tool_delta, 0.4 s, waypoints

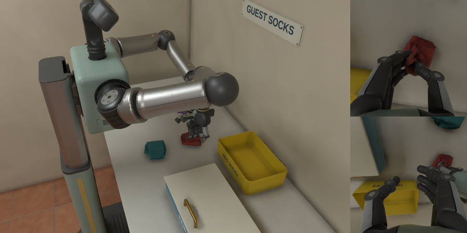R 106 834 1014, -1 100 6, -39 -6 92, 38, tips 0 -29 145, 23 27 147, 0 27 146, -23 27 146. L 83 958 1170, 2 100 -5, -39 6 92, 2, tips 0 13 145, 23 -1 145, 0 -7 148, -23 0 146. Base. Camera 1017, 0 58 81, 100 1 0

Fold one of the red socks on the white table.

R500500500500500500501t500500500i500500500m500500500r500500500 L500495510500500500498t500491496i500500500m500509496r500501500 B500500500
